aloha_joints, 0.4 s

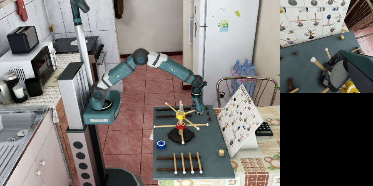R joints -2 46 78 56 62, 640 60 170, -30 52 -80, 41 -69 -60, 0, tips 17 36 106, 19 54 108, 7 45 63. Torso joints 637. Base. Camera 531 -1474 1192, -13 86 -50, 99 11 -8
[-0.040, 0.798, 1.368, 0.969, 1.077, 0.00, 0.017, 0.036, 0.106, 0.019, 0.054, 0.108, 0.007, 0.045, 0.063, 0.637, 0.000, 0.000, 0.000]

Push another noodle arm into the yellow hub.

[-0.041, 0.787, 1.379, 0.968, 1.053, 0.00, 0.019, 0.056, 0.094, 0.024, 0.033, 0.089, 0.007, 0.044, 0.063, 0.637, 0.000, 0.000, 0.000]
